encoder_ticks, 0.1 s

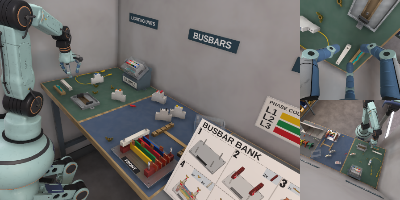R joints -40 -16 126 -11 49 -134, 269 206 147, 19 13 -97, -98 2 -19, 50, tips 0 -33 146, 29 17 147, -29 17 146. Torso joints 152. Base. Camera -172 -923 654, 61 61 -50, 74 -66 9
1590,1863,3480,1920,2607,519,50,0,-33,146,29,17,147,-29,17,146,152,0,0,2048

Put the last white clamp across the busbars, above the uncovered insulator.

1581,1874,3474,1916,2608,530,50,0,-34,146,28,17,147,-29,17,146,152,0,0,2048
